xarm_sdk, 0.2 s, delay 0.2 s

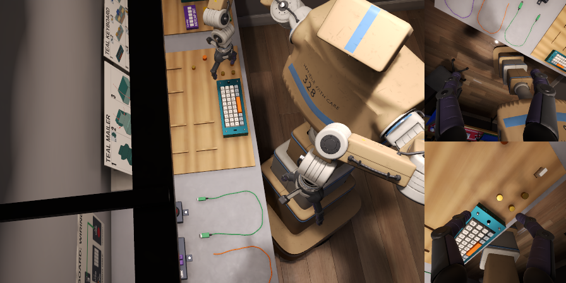R 139 -476 84, -1 0 -100, -98 -19 1, 84, tips 0 -54 147, 0 47 146. L 352 207 472, 0 0 -100, 0 -100 0, 126, tips 0 75 146, 0 -74 147. Base. Camera 722 395 1633, -21 -37 -91, -83 56 -3
right.set_servo_cartesian([138.7, -475.8, 84.4, 179.4, 0.2, -79.2])
right.set_gripper_position(564)
right.move_thumb(0.0, -53.8, 146.6)
right.move_index(0.0, 46.6, 146.3)
left.set_servo_cartesian([352.2, 207.0, 472.4, 180.0, 0.1, 0.0])
left.set_gripper_position(850)
left.move_thumb(0.0, 74.6, 146.0)
left.move_index(0.0, -74.0, 146.6)
base.move(0.0, 0.0, 0.0)

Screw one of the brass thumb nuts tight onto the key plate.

right.set_servo_cartesian([129.6, -497.6, 46.2, 179.8, 0.2, -72.8])
right.set_gripper_position(364)
right.move_thumb(0.0, -41.1, 141.1)
right.move_index(0.0, 27.1, 130.7)
left.set_servo_cartesian([352.9, 206.8, 472.3, 180.0, 0.1, 0.0])
base.move(0.2, 0.1, 0.0)
